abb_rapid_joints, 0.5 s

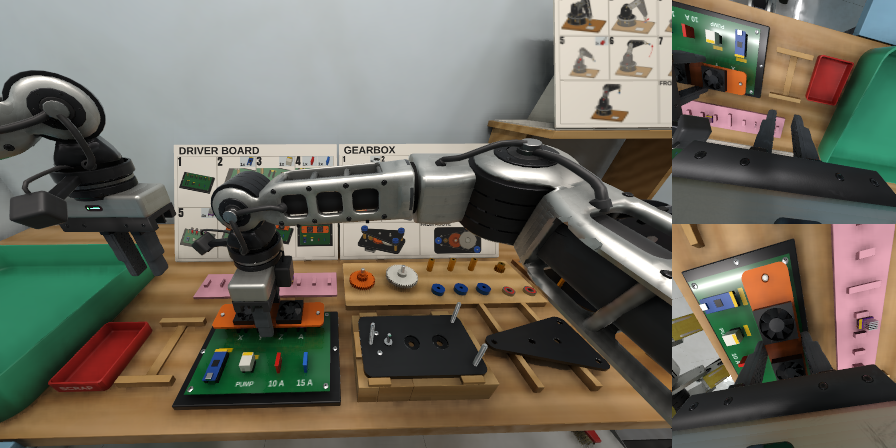R joints 102 -3 -97 83 -77 84 -5, 386 100 56, 0 0 -100, 100 -1 0, 47. L joints 114 60 -94 109 -73 102 -131, 396 269 157, 0 0 -100, 2 100 0, 22. Torso joints 238. Base. Camera 130 -3 376, 87 -3 -50, -3 -100 0
T_ROB_R: MoveAbsJ [102.1,-3.5,-97.3,82.7,-76.9,83.5,-4.8], vmax, fine, tool0;
T_ROB_R: g_MoveTo 47.1;
T_ROB_L: MoveAbsJ [114.1,60.3,-93.8,108.6,-73.0,102.3,-131.4], vmax, fine, tool0;
T_ROB_L: g_MoveTo 22.2;
Set_torso [238.1];
Set_base [0.0,0.0,0.0];

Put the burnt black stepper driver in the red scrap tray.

T_ROB_R: MoveAbsJ [103.5,-3.3,-95.9,82.4,-75.6,85.1,-5.1], vmax, fine, tool0;
T_ROB_R: g_MoveTo 35.2;
Set_base [-0.2,0.0,0.0];
